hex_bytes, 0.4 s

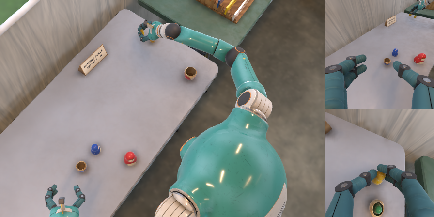R -9 1446 1051, -60 66 46, 32 -34 89, 6, tips 0 -14 144, 12 3 144, -12 16 146. L -251 1256 239, -16 55 82, 99 11 11, 54, tips 0 36 145, 12 -35 146, -12 -35 146. Base. Camera 2245, 6 91 40, 100 -7 0

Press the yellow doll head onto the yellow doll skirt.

81A8736367EF8007B5FFF80080080080080080080080080080080080080080080091F800800800800800800800800800800800800
